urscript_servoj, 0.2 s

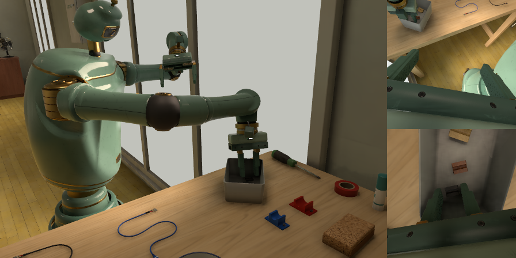R joints 103 25 -96 70 -137 112 89, 634 -220 35, 4 -25 -97, -98 -18 1, 33. L joints 93 47 -48 129 -97 85 -33, 405 60 272, 5 -75 -65, -100 0 -7, 110. Torso joints 206. Camera 515 -1054 468, -5 94 -33, 100 4 -4
servoj([1.7944, 0.4451, -1.6798, 1.2294, -2.3945, 1.9520, 1.5488]) # right
rq_move(179) # right
servoj([1.6160, 0.8249, -0.8408, 2.2543, -1.6853, 1.4775, -0.5722]) # left
rq_move(0) # left
set_torso([0.206])

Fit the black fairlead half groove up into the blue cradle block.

servoj([1.7749, 0.4430, -1.6782, 1.2267, -2.4002, 1.9349, 1.5603]) # right
